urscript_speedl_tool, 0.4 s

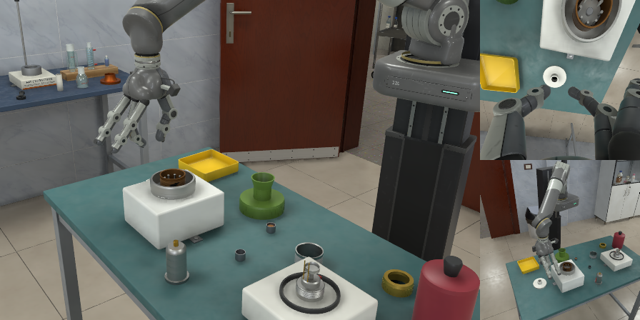R -211 458 1189, -1 100 0, -69 -1 -72, 32, tips 0 -30 175, 30 123 158, 0 26 178, -30 125 156. Camera 627, 1 40 92, 100 -2 0

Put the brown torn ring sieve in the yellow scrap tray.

speedl(in_tool([0.199, 0.099, -0.061, 0.00, 0.00, -0.36]), a=5)
rq_move(220)
set_thumb([0.000, 0.008, 0.004])
set_index([0.000, 0.010, -0.007])
set_middle([0.000, -0.005, 0.007])
set_ring([0.000, 0.007, -0.007])
